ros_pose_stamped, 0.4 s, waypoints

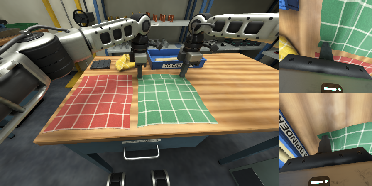R 524 -243 864, 0 0 -100, -100 -1 0, 0. L 525 -25 864, 0 0 -100, -100 -1 0, 0. Base. Head -3 43. Camera 123 -4 1120, 73 -4 -68, -5 -100 0
right_pose: {position: {x: 0.5240, y: -0.2432, z: 0.8640}, orientation: {x: 0.710, y: -0.704, z: 0.001, w: 0.001}}
right_gripper: {position: 0.0000}
left_pose: {position: {x: 0.5255, y: -0.0254, z: 0.8640}, orientation: {x: -0.710, y: 0.705, z: -0.001, w: 0.002}}
left_gripper: {position: 0.0000}
base: {forward: 0.0000, left: 0.0000, turn_left: 0.000}
head: {pan: -0.050, tilt: 0.751}

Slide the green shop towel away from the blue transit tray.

right_pose: {position: {x: 0.5240, y: -0.2432, z: 0.8720}, orientation: {x: 0.714, y: -0.700, z: 0.002, w: 0.001}}
right_gripper: {position: 0.0151}
left_pose: {position: {x: 0.5235, y: -0.0253, z: 0.8740}, orientation: {x: -0.712, y: 0.702, z: 0.001, w: 0.002}}
left_gripper: {position: 0.0120}
base: {forward: -0.0006, left: -0.0001, turn_left: 0.000}
head: {pan: -0.047, tilt: 0.751}
